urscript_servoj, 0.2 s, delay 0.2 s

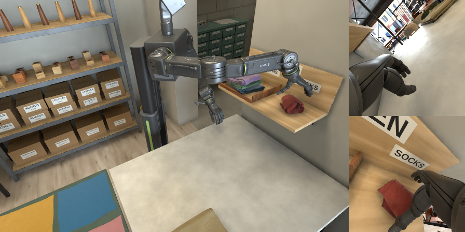R joints 97 29 -95 59 90 -60 11, 693 -181 386, -9 -3 -100, 94 33 -9, 81, tips 13 -28 92, 18 106 93, 3 106 94, -11 107 92, -25 101 75. L joints 18 27 -75 112 -6 -45 40, 343 -68 91, 18 -20 -96, -65 71 -27, 29, tips 13 -18 105, 18 -60 106, 3 -60 105, -11 -62 102, -23 -62 92. Torso joints 830. Base. Camera 451 -1122 907, -27 76 -58, 96 28 -8
servoj([1.6911, 0.5124, -1.6603, 1.0242, 1.5716, -1.0542, 0.1970]) # right
rq_move(0) # right
set_thumb([0.013, -0.028, 0.092]) # right
set_index([0.018, 0.106, 0.093]) # right
set_middle([0.003, 0.106, 0.094]) # right
set_ring([-0.011, 0.107, 0.092]) # right
set_little([-0.025, 0.101, 0.075]) # right
servoj([0.3192, 0.4685, -1.3008, 1.9478, -0.1110, -0.7847, 0.6996]) # left
rq_move(162) # left
set_thumb([0.013, -0.018, 0.105]) # left
set_index([0.018, -0.060, 0.106]) # left
set_middle([0.003, -0.060, 0.105]) # left
set_ring([-0.011, -0.062, 0.102]) # left
set_little([-0.023, -0.062, 0.092]) # left
set_torso([0.830])
set_base([0.000, 0.000, 0.0000])

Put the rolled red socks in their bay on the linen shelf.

servoj([1.7518, 0.6342, -1.6571, 1.2270, 1.5379, -1.0741, 0.3025]) # right
set_thumb([0.013, -0.027, 0.093]) # right
set_little([-0.025, 0.102, 0.073]) # right
servoj([0.3199, 0.4690, -1.3007, 1.9491, -0.1103, -0.7857, 0.6992]) # left
rq_move(163) # left
set_base([0.000, 0.000, 0.0002])
